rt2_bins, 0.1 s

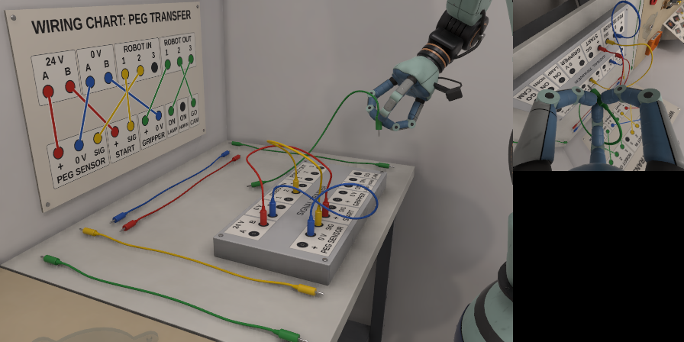R 229 -315 193, 52 50 -69, 66 28 70, 9, tips 0 -11 131, 12 6 132, -12 5 132. Base. Camera 139 612 436, 33 -87 -36, -94 -35 -1

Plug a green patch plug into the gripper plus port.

0 137 135 110 119 121 133 255 128 128 128 128 128 128 128 128 128 128 128 128
